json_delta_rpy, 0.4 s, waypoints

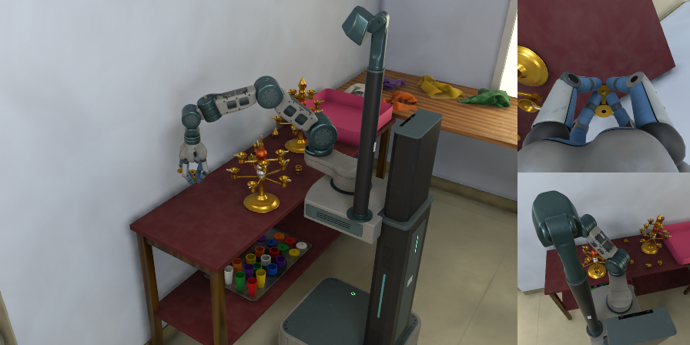R 566 319 182, 3 0 -100, 99 13 2, 17, tips 0 -18 156, 19 0 157, 0 18 157, -17 0 157. Base. Camera -709 1617 1273, 51 -69 -51, -80 -60 0

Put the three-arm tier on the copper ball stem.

{"arm": {"position": {"x": -39.9, "y": -57.5, "z": 83.7}, "rotation": {"roll": 0.0, "pitch": 0.7, "yaw": -32.9}, "grip": 0.01, "thumb": {"thumb_x": 0.0, "thumb_y": 23.9, "thumb_z": -13.9}, "index": {"index_x": -36.9, "index_y": 0.0, "index_z": -25.9}, "middle": {"middle_x": 0.0, "middle_y": -35.9, "middle_z": -26.0}, "ring": {"ring_x": 35.9, "ring_y": 0.0, "ring_z": -26.0}}}
